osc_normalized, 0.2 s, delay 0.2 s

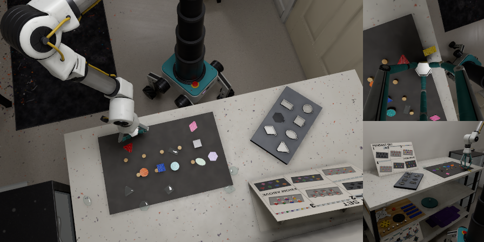R 161 -543 43, -7 3 -100, -12 99 4, 36, tips 0 -25 199, 21 12 199, -21 12 199. Base. Camera 544 -661 1242, -21 22 -95, 74 67 -1

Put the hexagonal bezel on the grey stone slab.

[0.199, 0.227, 0.014, -0.019, 0.000, -0.198, 0.75, 0.000, 0.000, 0.000, 0.000, 0.000, 0.000, 0.000, 0.000, 0.000, 0.000, 0.000, 0.000]
